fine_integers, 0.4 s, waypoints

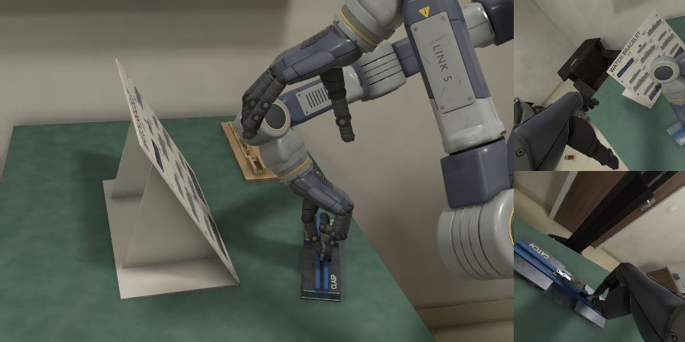R 399 130 56, -1 17 -98, -100 -8 0, 0, tips 16 37 124, 16 53 126, 7 44 66, -10 42 59, -21 41 53. L 437 322 341, 0 0 -100, -100 0 0, 96, tips 15 12 123, 21 -106 124, 4 -106 125, -13 -107 122, -28 -104 102. Base. Camera 370 1132 676, 13 -89 -44, -99 -16 3
39928,13000,5568,-22177,20422,1879,0,1556,3702,12391,1641,5280,12565,650,4361,6632,-1002,4167,5862,-2127,4081,5336,43721,32175,34127,22206,-22219,46,9600,1505,1201,12308,2110,-10567,12423,401,-10621,12530,-1254,-10690,12154,-2815,-10437,10222,0,0,0

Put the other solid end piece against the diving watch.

39951,12755,5259,-22412,20998,2114,20,1600,4266,12273,1745,4624,12347,648,4361,6620,-1018,4196,5831,-2072,4078,5332,43728,32153,34131,22211,-22225,37,9600,1501,1197,12309,2112,-10565,12424,401,-10619,12530,-1257,-10691,12154,-2817,-10436,10223,13,2,-2
